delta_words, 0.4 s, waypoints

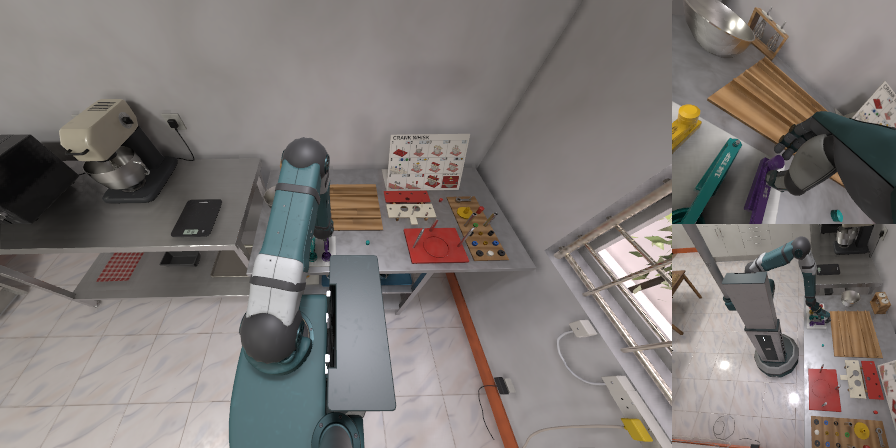R -45 860 582, 0 100 0, 18 0 98, 26, tips 15 26 124, 24 67 126, 6 67 125. Base. Head -90 53. Camera 922, 0 80 60, 100 0 0

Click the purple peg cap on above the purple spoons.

R down 1 near 1 tipaway 0 close 12t500504500i500491500m500494500 B500500500 E501500
